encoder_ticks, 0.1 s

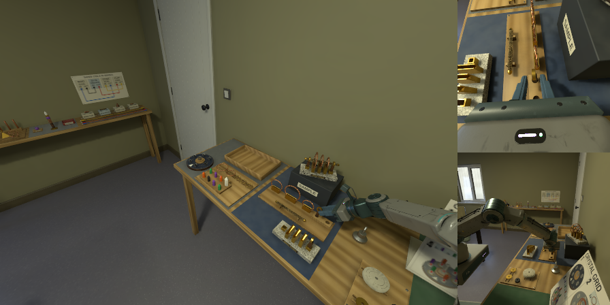R joints 18 59 37 80 18 40 87, 687 198 73, 10 68 -73, 99 -15 -1, 26. Torso joints 515. Base. Camera -6 206 728, 66 53 -53, 62 -78 0
2249,2716,2472,2962,2250,2504,3043,26,515,0,0,2048

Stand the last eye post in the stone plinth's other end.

2237,2730,2469,2955,2251,2491,3043,26,515,0,0,2048
